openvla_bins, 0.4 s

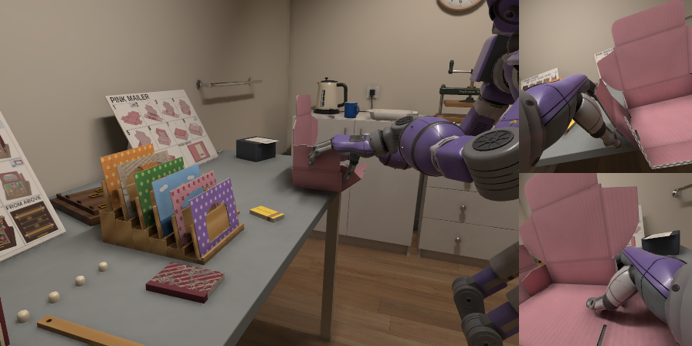R 195 -15 1267, -52 71 -47, -85 -45 27, 69, tips 27 9 124, 18 96 124, 4 91 125, -13 87 122. L 191 -16 1010, -38 69 61, 87 49 -2, 90, tips 15 5 124, 19 -100 125, 4 -99 125, -13 -99 122. Base. Camera 1146, 0 -96 -27

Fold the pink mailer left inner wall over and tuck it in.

128 128 128 128 128 128 198 128 128 128 128 128 128 128 128 128 128 128 128 128 128 128 128 128 128 234 128 128 128 130 128 128 128 128 128 128 128 128 128 128 128
